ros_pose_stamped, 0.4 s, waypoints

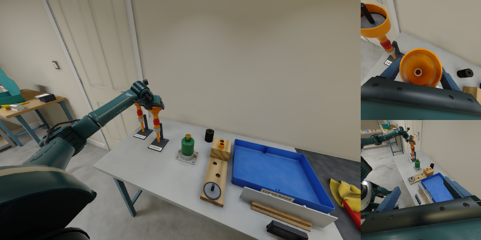R 353 -356 517, 40 78 -47, 91 -32 26, 110. L 626 455 284, 67 23 -71, 32 -95 0, 87. Base. Head 26 32. Camera 107 38 599, 76 37 -53, 44 -90 0
right_pose: {position: {x: 0.3534, y: -0.3562, z: 0.5169}, orientation: {x: -0.659, y: -0.550, z: -0.473, w: 0.199}}
right_gripper: {position: 0.1100}
left_pose: {position: {x: 0.6261, y: 0.4554, z: 0.2843}, orientation: {x: -0.911, y: -0.150, z: -0.378, w: 0.062}}
left_gripper: {position: 0.0873}
base: {forward: 0.0000, left: 0.0000, turn_left: 0.000}
head: {pan: 0.453, tilt: 0.559}

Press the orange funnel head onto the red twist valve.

right_pose: {position: {x: 0.3556, y: -0.3546, z: 0.5171}, orientation: {x: -0.659, y: -0.550, z: -0.472, w: 0.199}}
left_pose: {position: {x: 0.6260, y: 0.4555, z: 0.2809}, orientation: {x: -0.914, y: -0.151, z: -0.373, w: 0.060}}
left_gripper: {position: 0.0777}
